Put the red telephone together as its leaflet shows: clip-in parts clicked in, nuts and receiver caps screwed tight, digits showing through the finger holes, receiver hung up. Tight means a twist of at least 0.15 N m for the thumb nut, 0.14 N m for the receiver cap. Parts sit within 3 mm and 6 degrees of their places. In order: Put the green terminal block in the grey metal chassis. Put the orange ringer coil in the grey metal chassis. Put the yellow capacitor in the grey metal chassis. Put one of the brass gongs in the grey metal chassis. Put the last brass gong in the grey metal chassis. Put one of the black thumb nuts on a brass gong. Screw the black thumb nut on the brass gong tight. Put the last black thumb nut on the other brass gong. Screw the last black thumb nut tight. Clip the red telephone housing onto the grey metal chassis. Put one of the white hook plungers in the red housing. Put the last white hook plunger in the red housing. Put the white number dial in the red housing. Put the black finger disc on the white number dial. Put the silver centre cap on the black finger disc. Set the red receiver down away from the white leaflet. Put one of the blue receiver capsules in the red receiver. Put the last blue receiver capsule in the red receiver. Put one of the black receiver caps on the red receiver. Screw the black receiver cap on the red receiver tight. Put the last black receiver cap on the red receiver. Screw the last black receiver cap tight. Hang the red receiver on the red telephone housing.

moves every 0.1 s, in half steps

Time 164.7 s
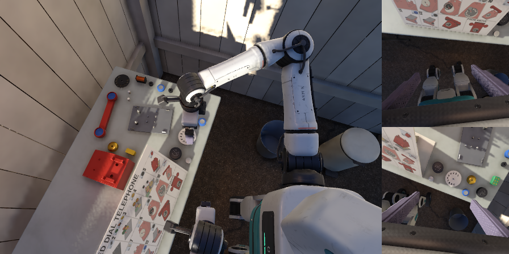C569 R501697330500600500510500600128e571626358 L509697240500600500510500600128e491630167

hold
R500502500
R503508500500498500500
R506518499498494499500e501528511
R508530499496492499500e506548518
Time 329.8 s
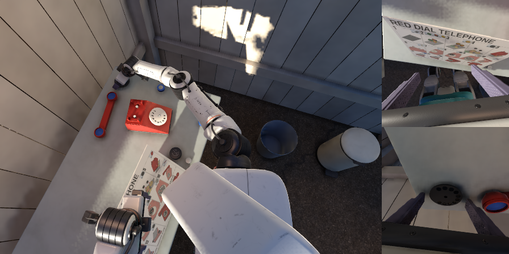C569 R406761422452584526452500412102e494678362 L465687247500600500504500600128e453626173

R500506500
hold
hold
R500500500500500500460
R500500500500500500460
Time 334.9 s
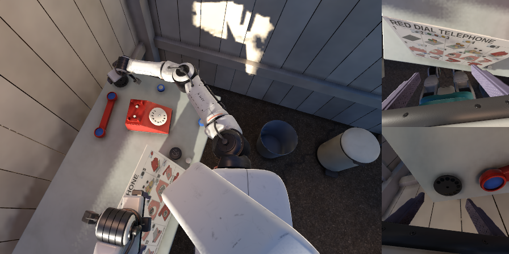C569 R406750423461584538429500429103e497671365 L465687247500600500504500600128e453626173

R493532502
R489560503501498499500
R490552502
R496526502
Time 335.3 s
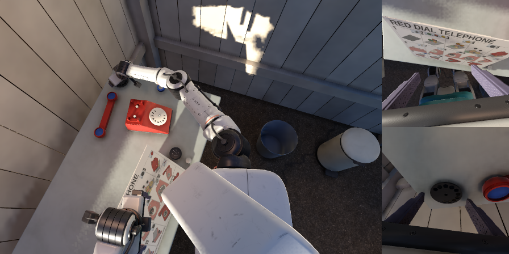C569 R404759423461584538430500429103e491677361 L464687247500600500504500600128e453626173

R501512501
R501510501
hold
hold
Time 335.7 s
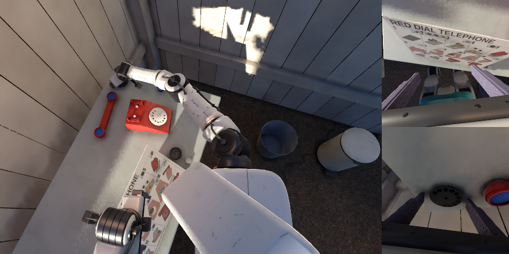C569 R405761423461584539430500429103e490678359 L465687247500600500504500600128e453626173

hold
R500500500500500500460
R500500500500500500460
R500500500500500500460
hold
R500500500500500500460
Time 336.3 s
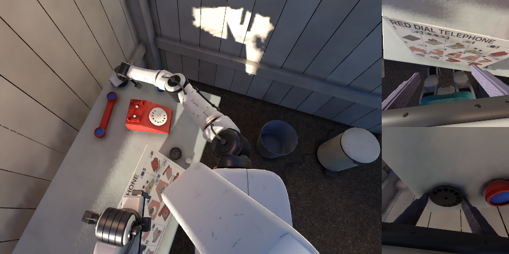C569 R405761423461584539430500429075e490678359 L465687247500600500504500600128e453626173

R500500500500500500490
R500500500500500500490
R500500500500500500490
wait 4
R500500500500500500529
hold
hold
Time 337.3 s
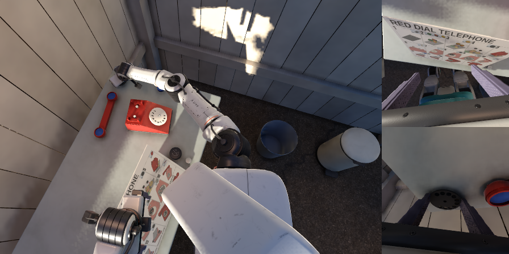C569 R405761423461584539430500429085e490678359 L465687247500600500504500600128e453626173

hold
hold
hold
R500490500
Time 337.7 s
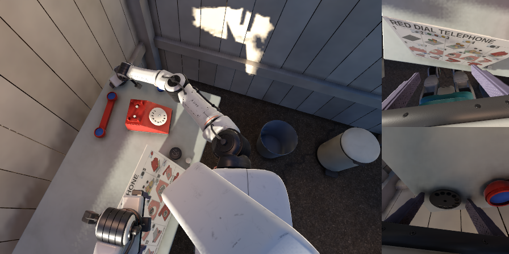C569 R405761423461584539430500429103e490678359 L465687247500600500504500600128e453626173

R500474500
R500462500
R500458500
R500468500
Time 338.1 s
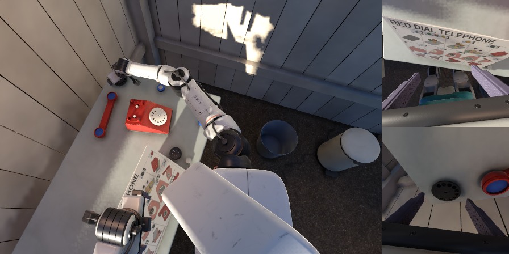C569 R404753423461584539430500429103e493674363 L465687247500600500504500600128e453626173

R500486500
R500498500
hold
hold
B505500500
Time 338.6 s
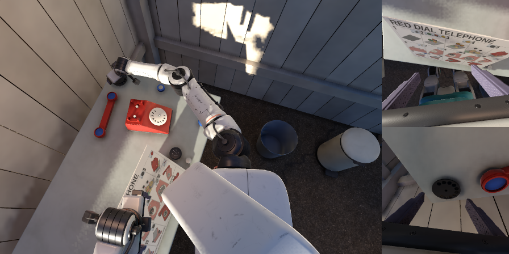C569 R404752423461584539430500429103e494673363 L464687247500600500504500600128e453626173

B516500500
B528500500
B532500501
B525500501
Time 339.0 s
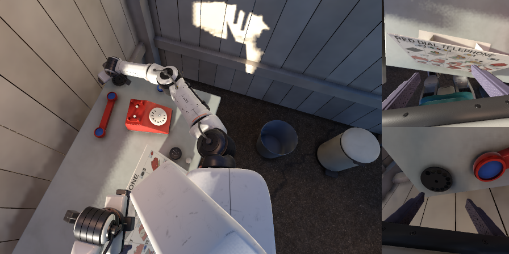C569 R392753423461584538430501428103e484673364 L452687248500600500504500600128e443626173

hold
hold
hold
hold
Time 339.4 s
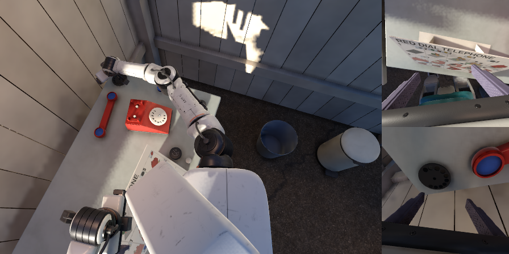C569 R392752424461584539430500429103e481673364 L452687247500600500504500600128e440626173

hold
hold
hold
R506498500490514508500
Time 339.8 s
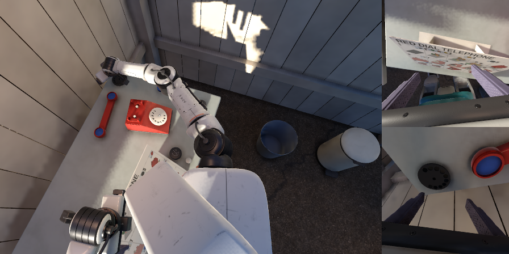C569 R392752423461584538429499429103e481673364 L452687247500600500504500600128e441626173

R508494500480530517500
R511492499473540521500
R513492498467548524500
R511494499464552525500
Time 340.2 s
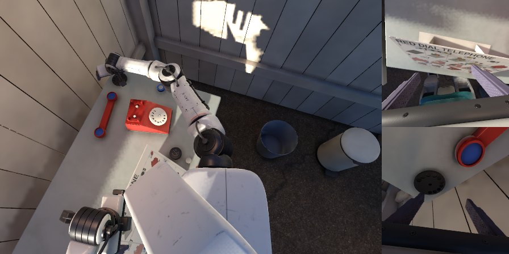C569 R394751423458585533413473459103e485672366 L452687247500600500504500600128e440626173

R511494499464552525500
R511494499463552523500
R510494498464550522500
R510494498463550520500
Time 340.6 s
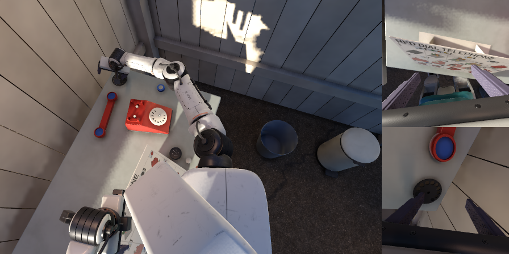C569 R397749423455585526412452505103e488672367 L452687247500600500504500600128e440626173

R510494498463552520500
R508494500461552519500
R510494498461552519500
R510494498461552516500
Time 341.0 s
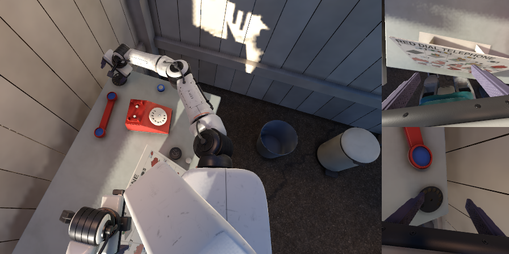C569 R399748423452585520431449552103e491671369 L452687247500600500504500600128e440626173

R510494498460550515500
R510494498460550515500
R511496499461552513500
R511494499460552512500
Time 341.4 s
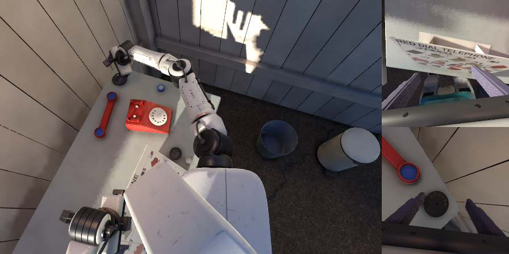C569 R401747422449585514460462583103e493671369 L452687248500600500504500600128e440626173

R511494499457550512500
R513498498458550511500
R514502499459548509500
R511514499468538506500
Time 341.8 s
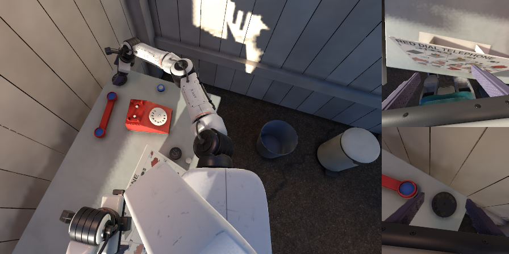C569 R404747422446584506501493600103e495671370 L452687247500600500504500600128e440626173

R506526500479524503500
R500522497490512502500
hold
hold
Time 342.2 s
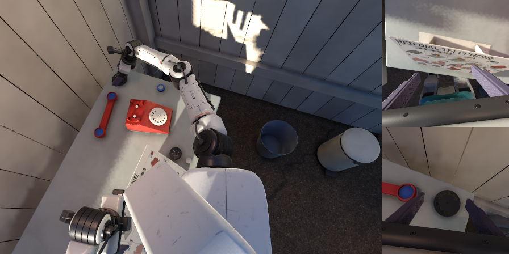C569 R404750422445583505510500600103e494673369 L452687247500600500504500600128e440626173

hold
R500496503500506500500
R497492506500512500500
R496492507500518500500
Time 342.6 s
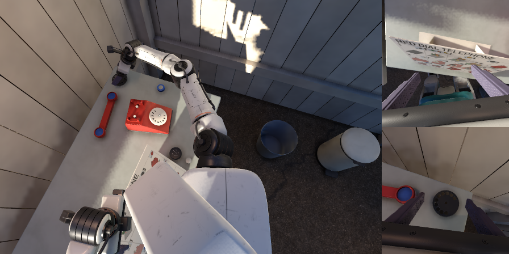C569 R404749423446584508514500599103e495672370 L452687248500600500504500600128e440626173

R495492506499522499500
R493490507500524500500
R495492509500522500500
R497506506500516500500
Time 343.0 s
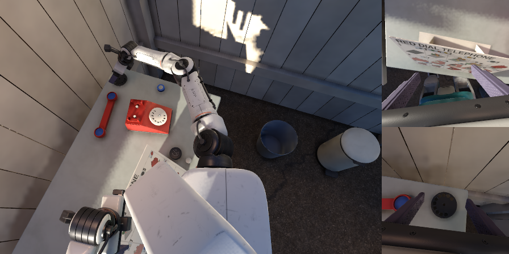C569 R403747425448584517532500595103e496670370 L452687247500600500504500600128e440626173

R497518503500510500500
R497516500
hold
hold
hold
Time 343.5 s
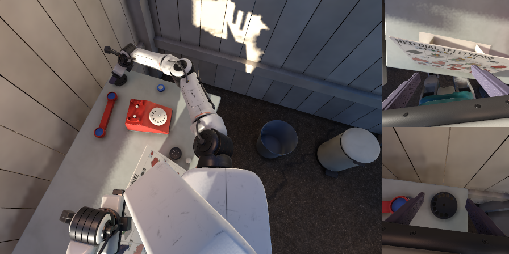C569 R402750425449584519535500594103e495671370 L452687247500600500504500600128e440626173

R500498500511484497500
R500498500521468492500
R501498501528456490500
R500498500532448488500
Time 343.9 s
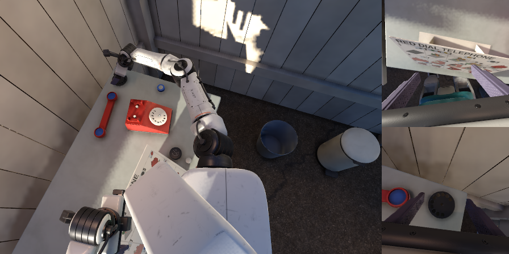C569 R402750425449584519514486598103e496671370 L452687247500600500504500600128e440626173

R500496500535444488500
R499496499536444487500
R500498500535446485500
R500500500535446485500
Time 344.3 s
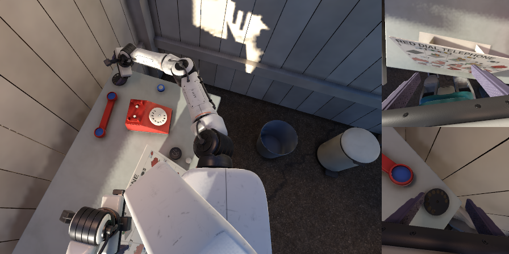C569 R402749425449584520471462588103e496671370 L452687247500600500504500600128e440626173

R500498500533444487500
R500498500533444487500
R500498500535444485500
R500498500536444487500
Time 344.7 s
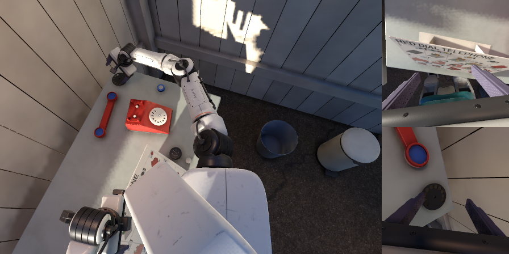C569 R402749425449584520435448555103e496671370 L452687248500600500504500600128e440626173

R500498500536444487500
R501498501535444485500
R500498500533444487500
R499498499533444487500
